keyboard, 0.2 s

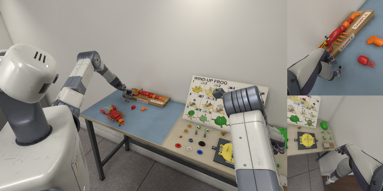R 314 396 364, 0 100 0, 96 0 29, 96, tips 15 -12 123, 21 106 124, 4 106 125, -13 107 122, -28 104 102. L -150 652 1152, 0 100 0, -72 0 -70, 14, tips 15 -27 125, 15 -67 125, 7 -44 74, -10 -40 66, -22 -39 59. Base. Camera 685, -2 48 88, 100 3 0

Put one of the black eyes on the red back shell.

L> d1 f9 s2
